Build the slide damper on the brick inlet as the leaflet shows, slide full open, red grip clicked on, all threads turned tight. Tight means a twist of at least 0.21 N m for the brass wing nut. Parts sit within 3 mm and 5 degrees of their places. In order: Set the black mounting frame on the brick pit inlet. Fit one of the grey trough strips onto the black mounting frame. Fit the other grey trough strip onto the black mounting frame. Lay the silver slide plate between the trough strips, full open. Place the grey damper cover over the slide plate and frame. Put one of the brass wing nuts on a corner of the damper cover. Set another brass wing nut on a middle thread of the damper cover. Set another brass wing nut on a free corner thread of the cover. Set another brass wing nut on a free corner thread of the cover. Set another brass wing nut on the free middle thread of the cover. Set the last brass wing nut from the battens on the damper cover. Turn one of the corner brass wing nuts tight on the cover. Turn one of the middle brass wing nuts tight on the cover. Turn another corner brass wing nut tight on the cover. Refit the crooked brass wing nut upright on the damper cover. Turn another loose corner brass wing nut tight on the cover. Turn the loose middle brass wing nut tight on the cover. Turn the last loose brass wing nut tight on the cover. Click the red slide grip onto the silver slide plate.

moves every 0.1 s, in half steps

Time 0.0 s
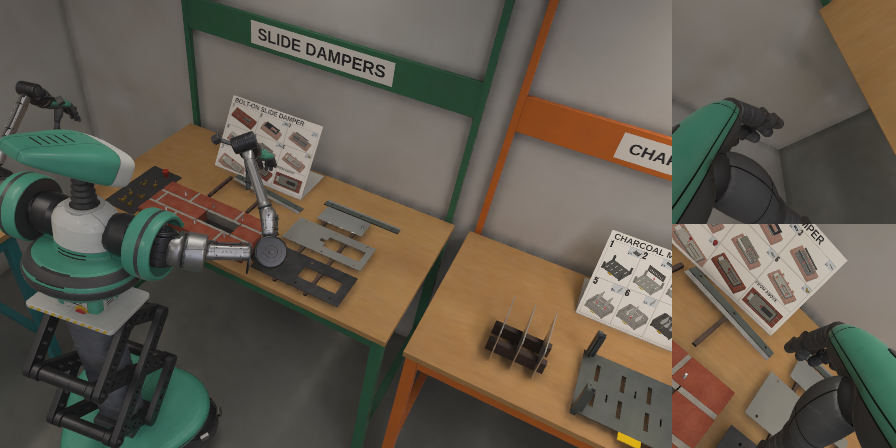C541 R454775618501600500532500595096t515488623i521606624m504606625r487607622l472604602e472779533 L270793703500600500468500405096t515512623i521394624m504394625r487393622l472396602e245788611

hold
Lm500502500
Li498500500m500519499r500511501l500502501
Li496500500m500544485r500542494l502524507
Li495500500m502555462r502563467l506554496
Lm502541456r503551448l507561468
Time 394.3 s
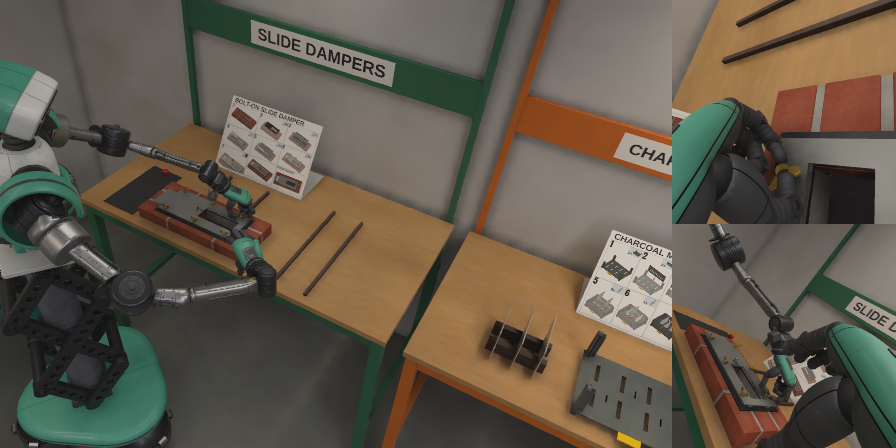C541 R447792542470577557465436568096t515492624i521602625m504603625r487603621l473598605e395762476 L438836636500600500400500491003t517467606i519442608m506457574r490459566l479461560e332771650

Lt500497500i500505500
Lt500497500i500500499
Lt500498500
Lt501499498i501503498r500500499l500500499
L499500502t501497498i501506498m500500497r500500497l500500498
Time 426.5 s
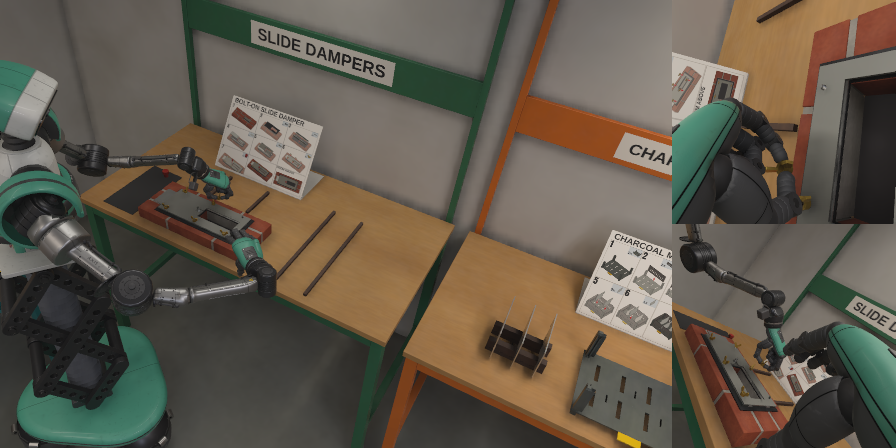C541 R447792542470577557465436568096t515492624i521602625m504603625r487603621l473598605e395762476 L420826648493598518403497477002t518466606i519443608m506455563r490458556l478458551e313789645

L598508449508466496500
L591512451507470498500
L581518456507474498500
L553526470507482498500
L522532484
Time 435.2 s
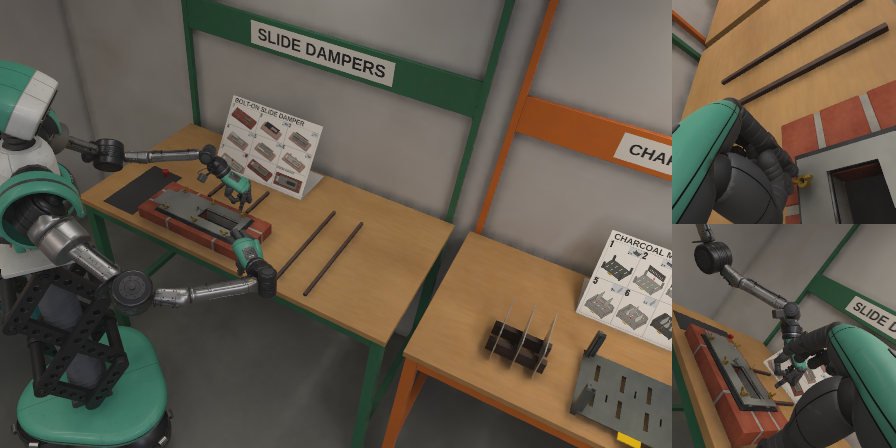C541 R447792542470577557465436568096t515492624i521602625m504603625r487603621l473598605e395762476 L437823635508600497403508521000t521456580i517452624m506456575r490460566l478461559e328781642

L481486493489476477500
L489498507489476477500
L500514523491476478500
L508524537493478478500
L509526535494482481500
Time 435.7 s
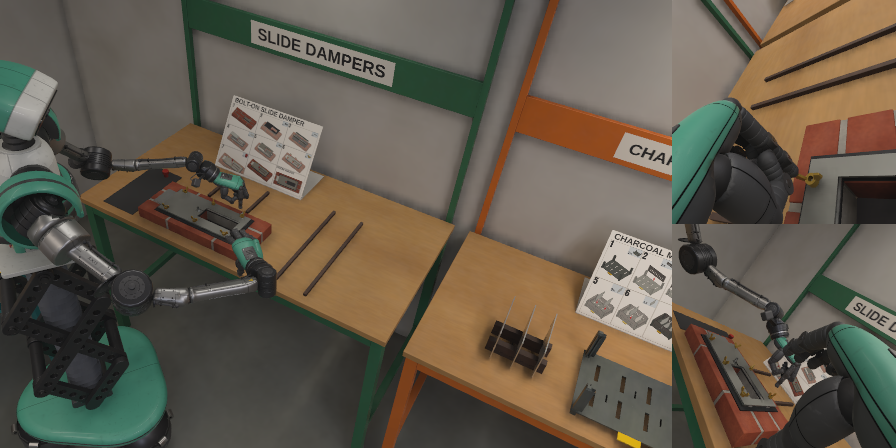C541 R447792542470577557465436568096t515492624i521602625m504603625r487603621l473598605e395762476 L437824640529595492404529499000t521456580i517452624m506456575r490460566l478461559e317790642

L508520526496488488500
L504510514
L501502504501498498500
hold
hold
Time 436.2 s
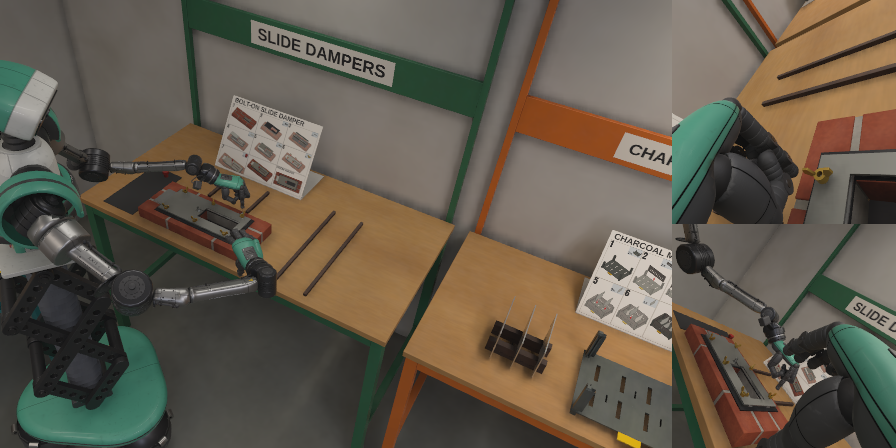C541 R447792542470577557465436568096t515492624i521602625m504603625r487603621l473598605e395762476 L438826643533594492406533495000t521456580i517452624m506456575r490460566l478461559e315791641

hold
hold
L501500498
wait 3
L491502497500502500500
L482506492500504500500
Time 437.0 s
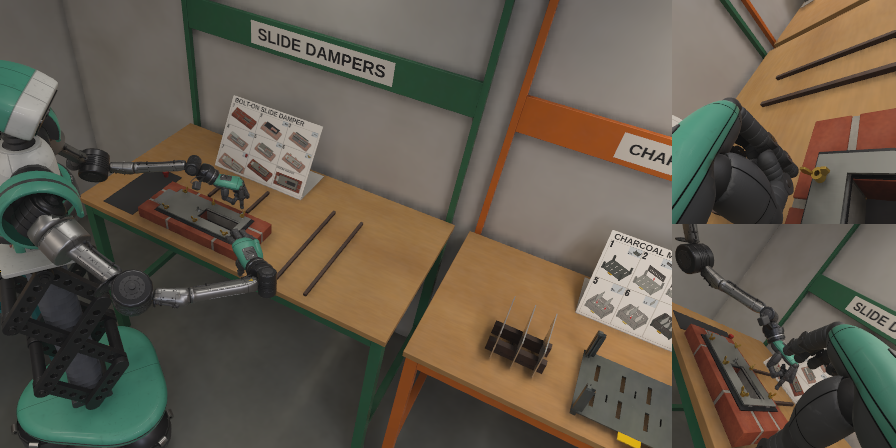C541 R447792542470577557465436568096t515492624i521602625m504603625r487603621l473598605e395762476 L437827642533594492406533496000t521456580i517452624m506456575r490460566l478461559e315791641

L478516490500504500500
L484522492500504500500
L502524501
L522518510
L528510512
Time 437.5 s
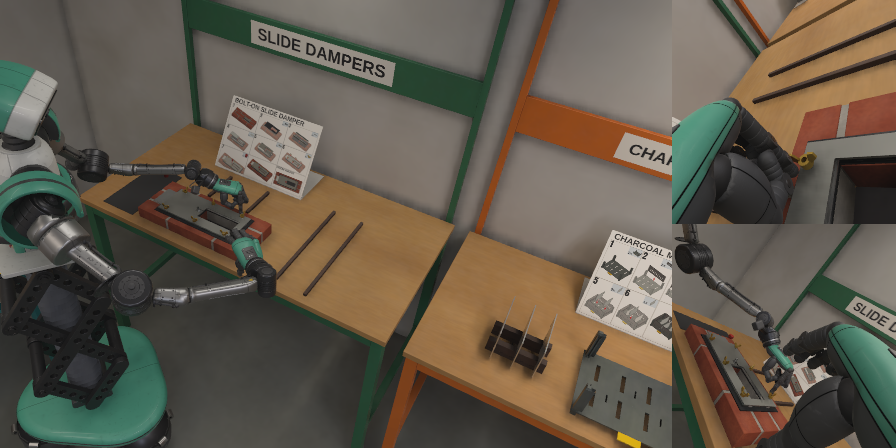C541 R447791542470577557465436568096t515492624i521602625m504603625r487603621l473598605e395762476 L437832642533594491406533498000t521456580i517452624m506456575r490460566l478461559e314792641

L525504507
L518500496
L512498483
L500500468i499497501
L487500457i500497501
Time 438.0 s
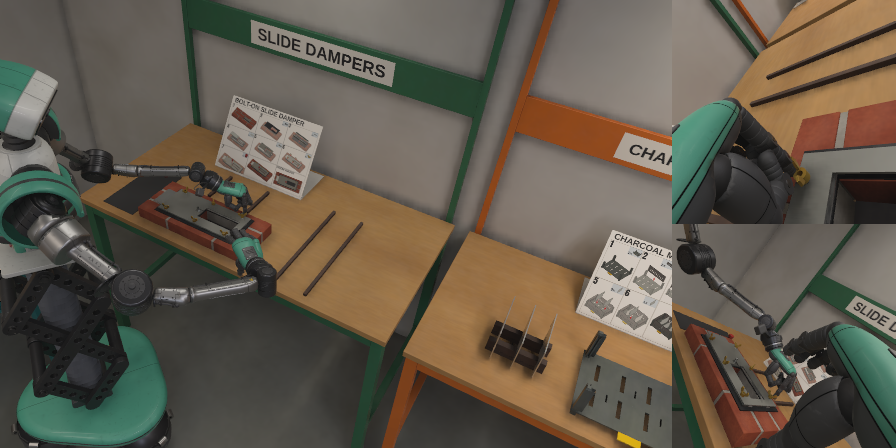C541 R447792542470577557465436568096t515492624i521602625m504603625r487603621l473598605e395762476 L440832639533594492406533498000t521456580i517449626m506456575r490460566l478461559e318791639

L474500459
L469500468i500503499
L472500490i501508498
L479500512i501509498
L496500530i501509497
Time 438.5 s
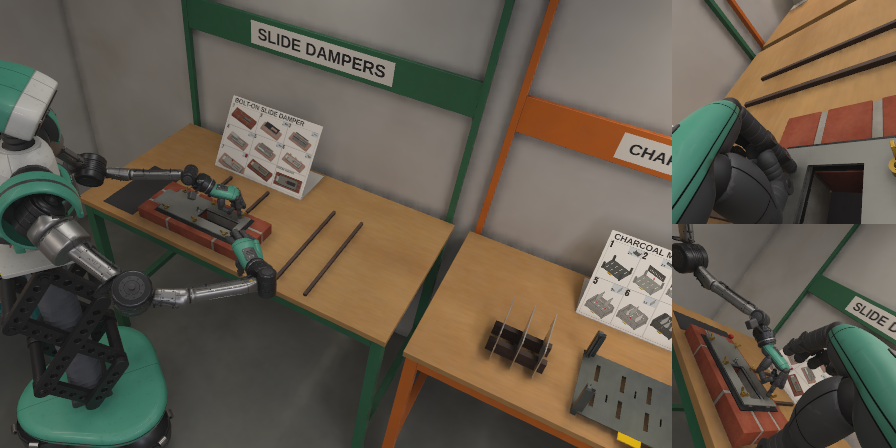C541 R447792542470577557465436568096t515492624i521602625m504603625r487603621l473598605e395762476 L435832635533594491406533498000t521456580i517449626m506456575r490460566l478461559e312794638

L511502542
L522502541i500503499
L528500535i500499501
L526500511i499496502
L517500489i499495502
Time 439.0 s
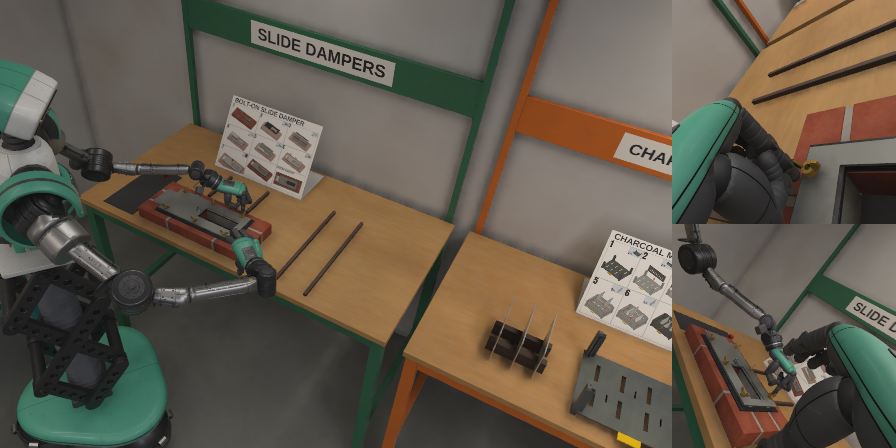C541 R447791542470577557465436568096t515492624i521602625m504603625r487603621l473598605e395762476 L440833642533594491406533498000t521456580i518457623m506456575r490460566l478461559e318790640

L502498469i499497501
L487498457i499497501
L475500455i500498501
L469500460
L469502485i501505499
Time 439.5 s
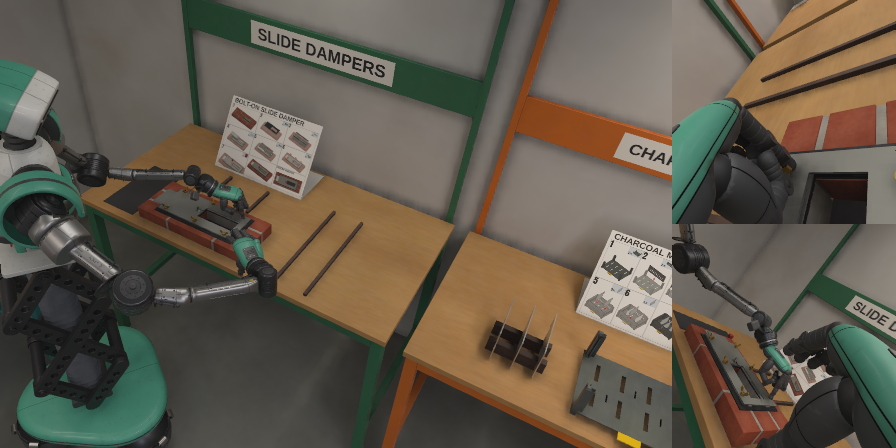C541 R447792542470577557465436568096t515492624i521602625m504603625r487603621l473598605e395762476 L437833634533594491406533498000t521456580i517446626m506456575r490460566l478461559e314794637

L479500512i500505498
L496500530i500506498
L511502542i501508498
L522502541i501504498
L529502533i500502499
